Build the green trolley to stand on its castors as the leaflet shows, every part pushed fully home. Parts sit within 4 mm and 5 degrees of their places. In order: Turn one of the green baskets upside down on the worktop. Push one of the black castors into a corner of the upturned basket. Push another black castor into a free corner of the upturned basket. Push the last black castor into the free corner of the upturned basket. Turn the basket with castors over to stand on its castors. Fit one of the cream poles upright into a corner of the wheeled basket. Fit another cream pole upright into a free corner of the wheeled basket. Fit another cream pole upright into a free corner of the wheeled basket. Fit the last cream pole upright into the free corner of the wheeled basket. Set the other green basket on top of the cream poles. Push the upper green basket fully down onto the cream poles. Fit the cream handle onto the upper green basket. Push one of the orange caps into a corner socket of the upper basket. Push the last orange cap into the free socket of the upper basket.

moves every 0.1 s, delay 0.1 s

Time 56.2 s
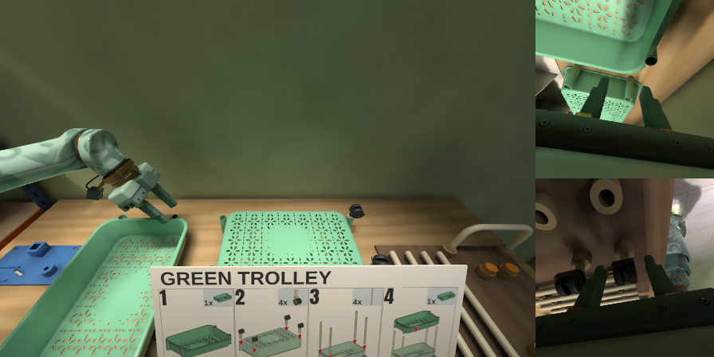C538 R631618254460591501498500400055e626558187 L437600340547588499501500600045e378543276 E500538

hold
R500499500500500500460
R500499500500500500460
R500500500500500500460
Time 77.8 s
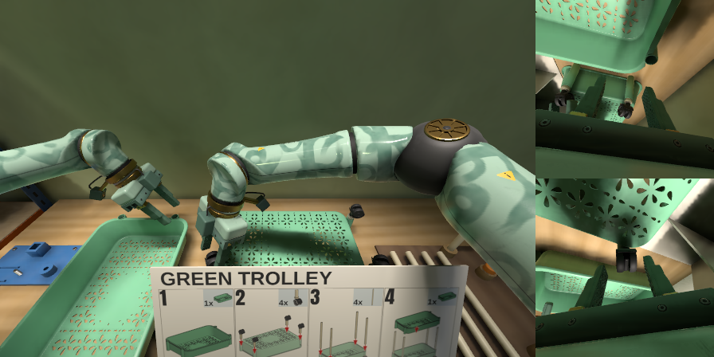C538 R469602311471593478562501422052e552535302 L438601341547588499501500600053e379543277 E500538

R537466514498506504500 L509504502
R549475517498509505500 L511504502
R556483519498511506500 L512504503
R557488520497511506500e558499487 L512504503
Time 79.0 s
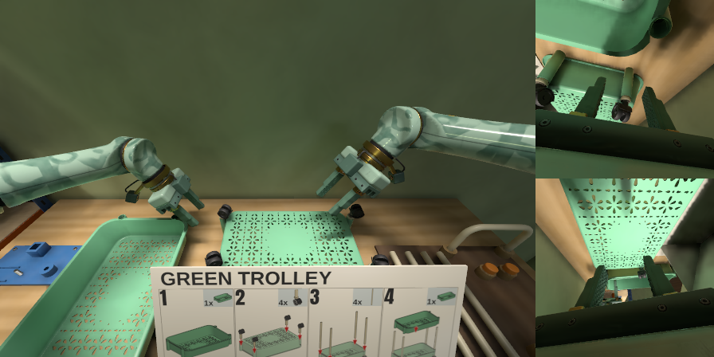C538 R540586335440579491520504402052e613535281 L454608345546589499501501600053e389547286 E500538

R553509519498510505500 L512505504
R550516518498510505500 L511505503
R546523516498509505500 L510505502
R541529515498508504500 L510504502
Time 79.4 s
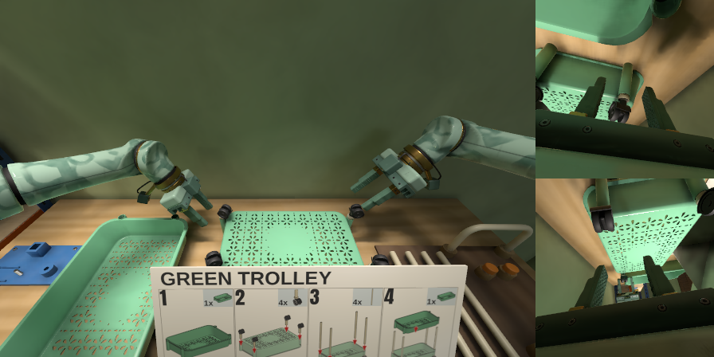C538 R560591342433574497507502400052e618540276 L458610346546589499501500600053e392548288 E500538

R527537512499506503500 L509503502
R513544508499504502500 L508503502501500501500
R500542503 L506503502
R494533501500501500500e493513506 L506502501500500500500
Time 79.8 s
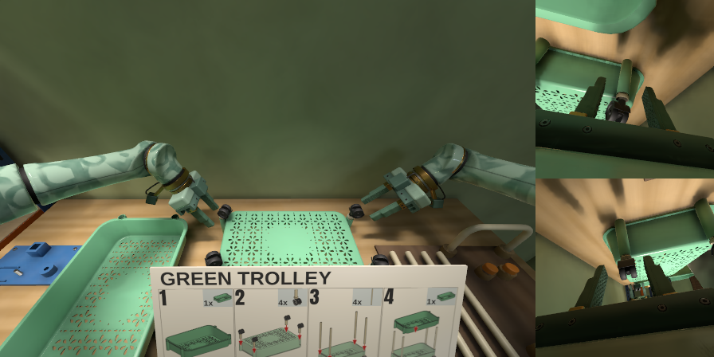C538 R570608347429571500500500400052e617548277 L462612347545589500501500600053e394549290 E500538

R494518500
R498506499
hold
hold
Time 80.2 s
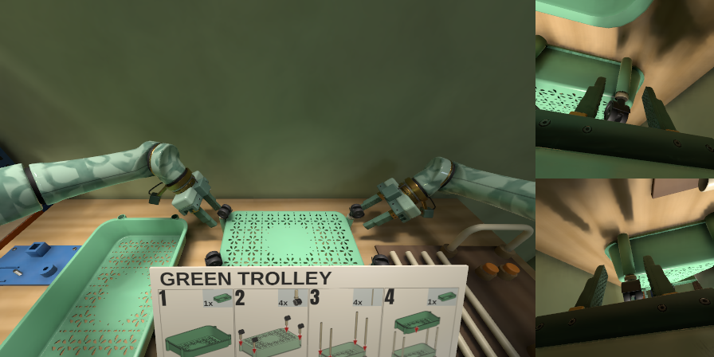C538 R568615347429571501499500400052e615552279 L463612348546589499501500600053e396549291 E500538

R492507499500500500493 L504509500500500500492
R485514498 L507517500
R483516499 L508519499
R486514499501501500500 L507515499
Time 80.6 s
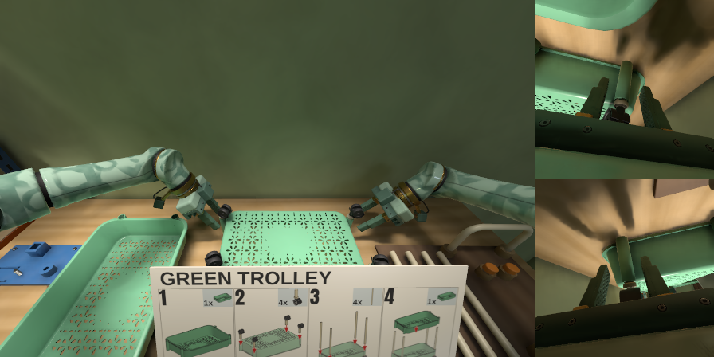C538 R564619346429571500499500400045e614553279 L465617348546589499501500600045e397551291 E500538

R487512499 L507514499
R489510499 L506512500
R493506499 L504507499
hold
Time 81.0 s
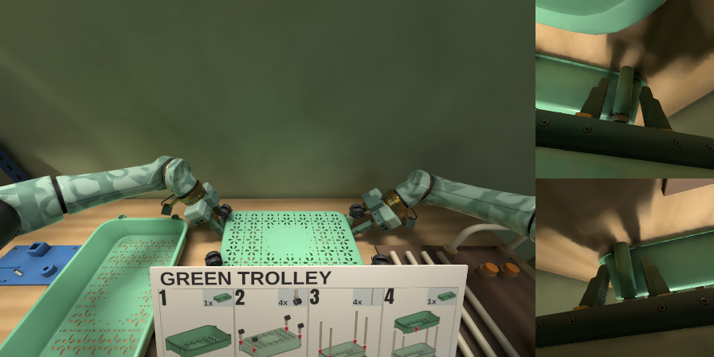C538 R559624346430571502499501400045e612557280 L468623348546589499501500600045e400555293 E500538

hold
hold
R499499500500500500460 L500499500500500500460
R499499500500500500460 L500499500500500500460
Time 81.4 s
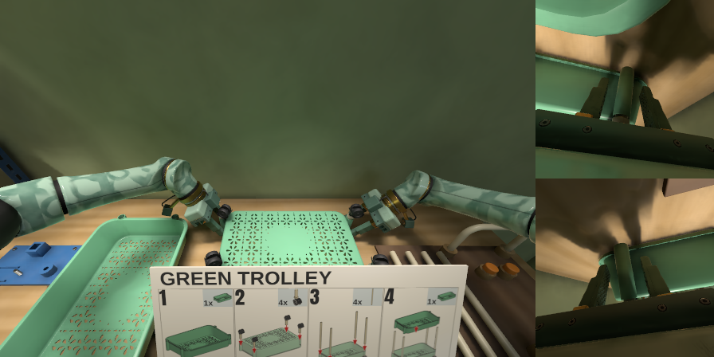C538 R559624346430571502499501400045e612557280 L468623348546589499501500600043e400555293 E500538

R500499500500500500460 L500500500500500500471
hold
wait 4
R499488499497500502500 L501488499497500497500
R499477499494500505500 L501477499494500494500
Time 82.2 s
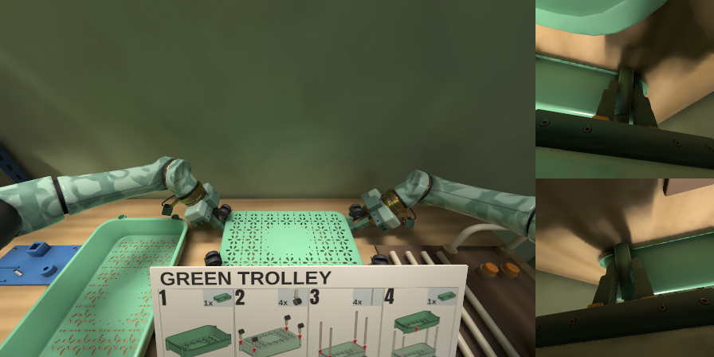C538 R559624346430571501499501400021e612557281 L468623348545589499501500600021e400555293 E500538

R500472499490501508500 L501471499490499489500
R500474498488501509500 L501473498487498486500
R499474498487501510500 L501474498486497486500
R499474498486502510500 L501474498486497486500
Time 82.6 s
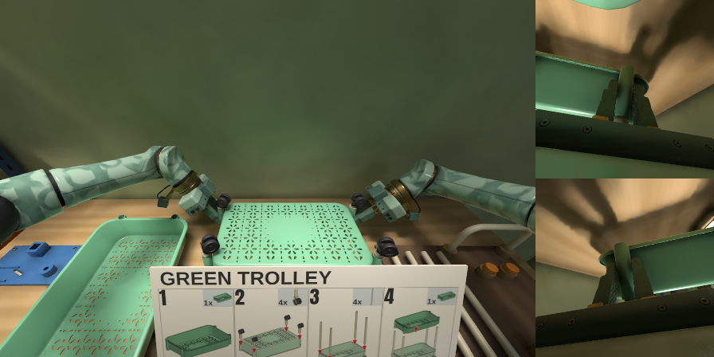C538 R559613346423563491499485401021e610554283 L468612347558581487501516599021e400553293 E500538

R499475497486503510500 L500475497486496486500
R499476497487503510500 L500476497486496487500
R499478497487503510500 L500478497486495487500
R500479496487504511500 L500479496487494487500
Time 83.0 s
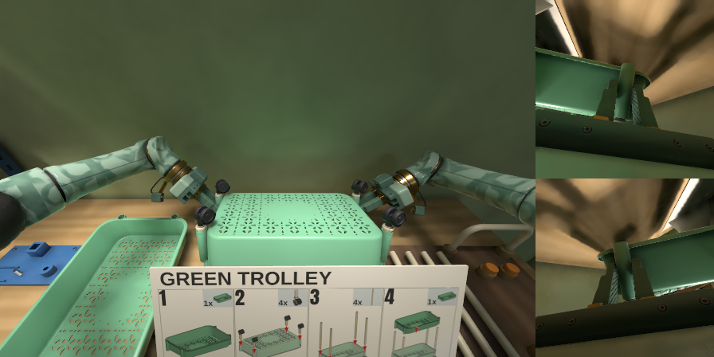C538 R559604345415551484498467406021e608554285 L468603346571566476501533594021e401554294 E500538

R499482496487505511500 L500481496487493487500
R500483496488506511500 L500483496487493487500
R500484496488506511500 L499484496488492487500
R500486495489507511500 L499486495488491487500
